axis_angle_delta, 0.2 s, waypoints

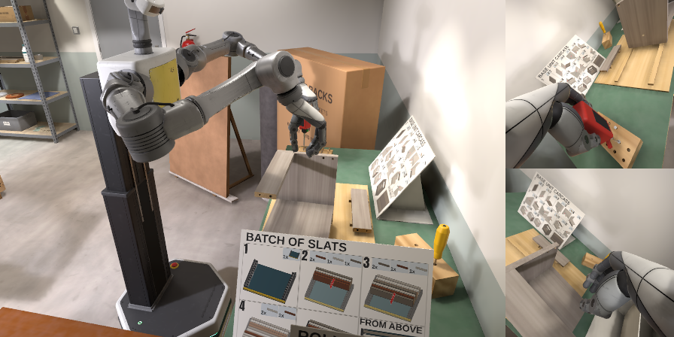R 651 -288 1109, -18 0 -98, 97 18 -17, 20, tips 15 32 135, 25 69 136, 7 68 135, -11 69 132. L 594 428 955, -1 1 -100, -83 56 1, 35, tips 14 -25 134, 25 -76 136, 8 -77 135, -11 -67 131. Base. Camera 732 -1196 1509, -21 87 -45, 97 22 -3

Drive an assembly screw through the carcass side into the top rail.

right position: 0.0 0.0 0.0; rotation: -0.26 0.97 -0.01 0.1; gripper: 2.0; thumb: 0.0 0.0 0.0; index: 0.0 0.1 0.0; middle: 0.0 0.0 0.0
left position: 0.0 0.0 -0.2; rotation: -0.48 0.87 -0.15 0.2; gripper: 2.0; thumb: 0.3 -5.0 -2.4; index: -0.3 3.0 -1.1; middle: -0.2 1.9 -0.7; ring: 0.0 0.1 0.0
